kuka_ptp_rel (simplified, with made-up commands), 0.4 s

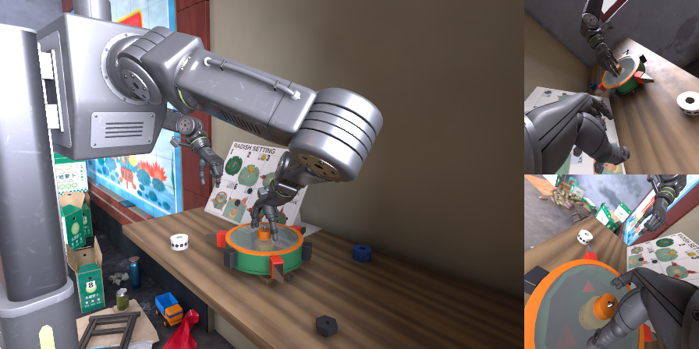R joints 38 71 -71 122 80 -40 -34, 355 -189 96, 0 0 -100, 26 97 0, 81, tips 12 -10 103, 19 87 105, 5 90 105, -9 34 55, -18 33 50. L joints 73 55 -96 120 84 -42 -20, 400 97 161, 0 -1 -100, -16 99 -1, 33, tips 13 -8 104, 13 -70 105, 5 -36 62, -8 -34 55, -18 -33 50. Torso joints 808. Base. Camera -192 -699 407, 71 67 -21, 69 -72 2

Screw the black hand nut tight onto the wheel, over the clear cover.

R: PTP_REL {A1 -1.12, A2 10.77, A3 1.89, A4 6.20, A5 2.63, A6 4.32, A7 3.42}
R: GRIP(61.5)
R: SET_thumb({thumb_x 0.1, thumb_y 10.8, thumb_z 1.4})
R: SET_index({index_x -0.4, index_y -12.4, index_z 0.7})
R: SET_middle({middle_x -0.1, middle_y -14.4, middle_z 0.0})
L: PTP_REL {A1 0.02, A2 0.03, A3 -0.01, A4 0.11, A5 -0.11, A6 -0.01, A7 0.13}
L: GRIP(32.5)
